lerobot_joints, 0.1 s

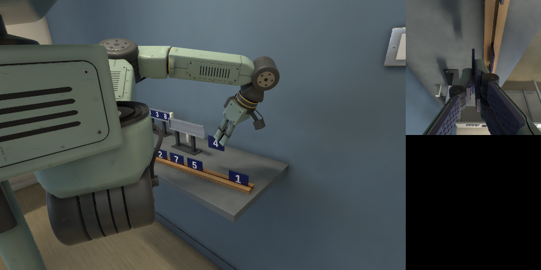R joints -69 114 90 112 87 107 39, 640 209 136, -10 53 -84, -98 -19 0, 3. Torso joints 618. Base. Camera 169 -273 403, 59 73 -35, 77 -64 -4
{"j1.pos": -68.8, "j2.pos": 114.4, "j3.pos": 89.8, "j4.pos": 112.4, "j5.pos": 87.2, "j6.pos": 107.1, "j7.pos": 39.1, "grip.pos": 2, "t1.pos": 618.3, "forward.pos": 0.0, "left.pos": 0.0, "turn_left.pos": 0.0}

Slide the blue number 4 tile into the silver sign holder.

{"j1.pos": -67.7, "j2.pos": 113.6, "j3.pos": 92.1, "j4.pos": 106.1, "j5.pos": 91.4, "j6.pos": 105.0, "j7.pos": 46.9, "grip.pos": 0, "t1.pos": 618.3, "forward.pos": 0.0, "left.pos": 0.0, "turn_left.pos": 0.0}
